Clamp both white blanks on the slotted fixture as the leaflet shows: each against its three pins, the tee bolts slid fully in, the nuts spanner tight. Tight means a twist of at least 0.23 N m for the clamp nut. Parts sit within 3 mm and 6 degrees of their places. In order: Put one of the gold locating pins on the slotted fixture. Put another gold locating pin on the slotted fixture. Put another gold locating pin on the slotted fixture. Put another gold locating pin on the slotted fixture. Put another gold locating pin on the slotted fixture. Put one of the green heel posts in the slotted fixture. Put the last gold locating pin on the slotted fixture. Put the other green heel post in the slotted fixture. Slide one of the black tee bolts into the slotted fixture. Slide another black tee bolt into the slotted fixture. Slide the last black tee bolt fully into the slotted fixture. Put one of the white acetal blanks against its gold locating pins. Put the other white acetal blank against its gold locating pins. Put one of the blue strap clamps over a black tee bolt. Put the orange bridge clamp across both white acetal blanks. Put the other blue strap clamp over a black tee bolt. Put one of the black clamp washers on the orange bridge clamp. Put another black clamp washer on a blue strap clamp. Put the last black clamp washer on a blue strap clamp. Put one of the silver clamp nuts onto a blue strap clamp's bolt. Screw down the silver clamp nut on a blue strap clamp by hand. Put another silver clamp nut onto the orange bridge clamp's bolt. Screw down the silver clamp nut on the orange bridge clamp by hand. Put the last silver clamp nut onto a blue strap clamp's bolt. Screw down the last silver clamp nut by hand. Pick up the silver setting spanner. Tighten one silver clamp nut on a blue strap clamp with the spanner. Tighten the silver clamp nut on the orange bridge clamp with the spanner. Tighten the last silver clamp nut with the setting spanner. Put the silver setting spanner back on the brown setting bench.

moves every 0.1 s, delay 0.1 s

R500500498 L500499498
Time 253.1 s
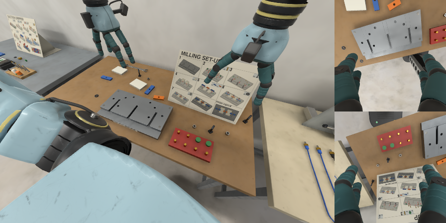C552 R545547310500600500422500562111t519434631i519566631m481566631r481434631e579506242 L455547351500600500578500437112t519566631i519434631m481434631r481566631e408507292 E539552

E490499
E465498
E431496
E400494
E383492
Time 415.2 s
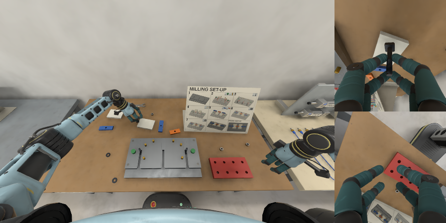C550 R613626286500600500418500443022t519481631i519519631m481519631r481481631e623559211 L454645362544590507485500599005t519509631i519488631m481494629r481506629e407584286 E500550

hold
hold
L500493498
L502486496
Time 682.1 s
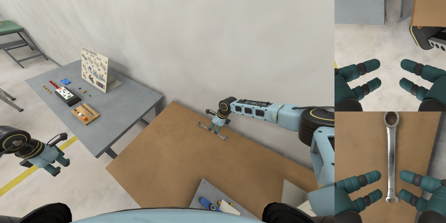C550 R578656348500600499559501581026t518479609i519522609m481522609r481479609e603561288 L389626286500600500582500442029t519523609i519477609m481477609r481523609e377549214 E500550

R500510499
hold
hold
hold
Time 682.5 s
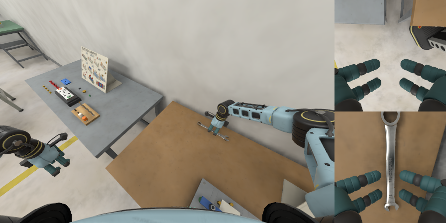C550 R578661348500600500559501581026t518479609i519522609m481522609r481479609e602564289 L389626286500600500582500442029t519523609i519477609m481477609r481523609e377549214 E500550

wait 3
R500499499
hold
hold
R504507498
R507514497
R507519497
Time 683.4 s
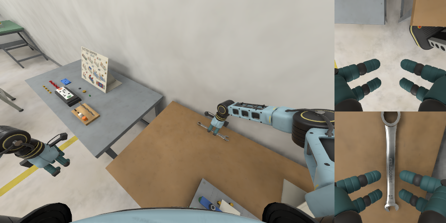C550 R578662348500600500559500581026t518479609i519522609m481522609r481479609e602564289 L389626286500600500582500442029t519523609i519477609m481477609r481523609e377549214 E500550

R505518498
R502513499
R501507499
hold
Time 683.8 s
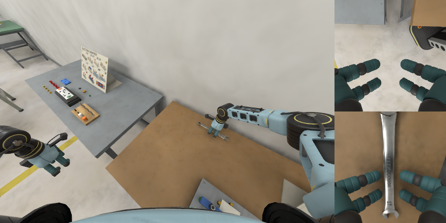C550 R579667347500600500559501581026t518479609i519522609m481522609r481479609e600567289 L389626286500600500582500442029t519523609i519477609m481477609r481523609e377549214 E500550

hold
hold
Rt500505500i500495500m500495500r500505500
hold
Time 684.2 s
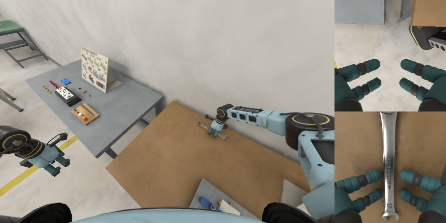C550 R579668347500600500559500581026t518479609i519522609m481522609r481479609e600568289 L389626286500600500582500442029t519523609i519477609m481477609r481523609e377549214 E500550

Rt500505500i500495500m500495500r500505500
Rt500505500i500495500m500495500r500505500
Rt500505500i500495500m500495500r500505500
Rt500505500i500495500m500495500r500505500
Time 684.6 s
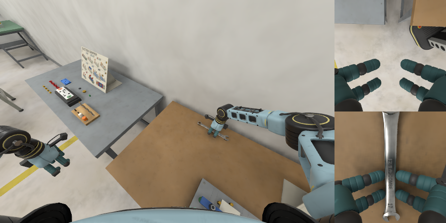C550 R579668347500600500559500581013t518486609i519515609m481516609r481485609e600568289 L389626286500600500582500442029t519523609i519477609m481477609r481523609e377549214 E500550

Rt500501499i500499499m500499499r500501499
Rt500502498i500497497m500497498r500503497
Rt500502497i500495496m500496496r500504496
Ri500496497m500497497r500504497
R501499499t500502499m500498499r500503499
